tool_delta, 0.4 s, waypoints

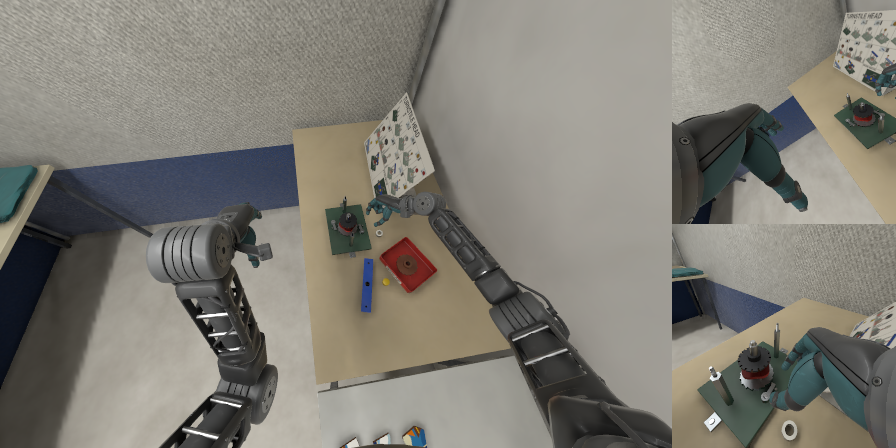R 137 734 402, -43 88 -22, -46 0 89, 25, tips 15 19 124, 15 74 126, 7 44 74, -10 41 66. L -182 467 203, 0 100 0, 15 0 -99, 96, tips 15 12 123, 21 -106 124, 4 -106 125, -13 -107 122. Base. Head -9 63. Camera 846, 0 89 46, 100 0 0

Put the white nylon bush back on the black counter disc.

R433470532500500500501t500500500i500500500m500500500r500500500 L500500500 B500500500 E500500
